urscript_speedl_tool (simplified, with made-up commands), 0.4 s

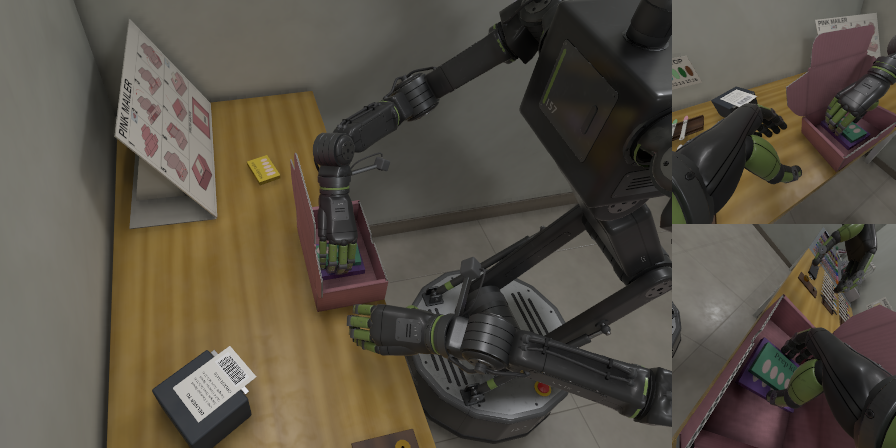R 38 885 657, -11 99 -3, 23 0 -97, 65, tips 15 6 125, 21 87 126, 4 86 126, -13 85 122, -28 84 110. L 107 793 458, -14 82 55, 99 14 3, 64, tips 15 -7 125, 21 -86 125, 4 -87 125, -12 -87 122, -27 -89 109. Base. Camera 1680, 3 77 64, 100 -4 0

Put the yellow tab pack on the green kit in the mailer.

right: speedl(in_tool([-0.001, 0.000, -0.056, 0.00, 0.00, 0.00]), a=5)
right: rq_move(72)
right: set_thumb([0.000, 0.005, 0.000])
right: set_index([0.000, -0.002, 0.000])
right: set_middle([0.000, -0.003, 0.000])
right: set_ring([0.002, -0.001, 0.000])
right: set_little([0.000, 0.007, -0.003])
left: speedl(in_tool([0.000, 0.000, 0.000, 0.00, 0.00, 0.00]), a=5)
left: rq_move(83)
left: set_thumb([0.000, 0.000, 0.000])
left: set_index([0.000, 0.000, 0.000])
left: set_middle([0.000, 0.000, 0.000])
left: set_ring([0.000, 0.000, 0.000])
left: set_little([0.000, 0.000, 0.000])
set_base([0.000, 0.000, 0.000])
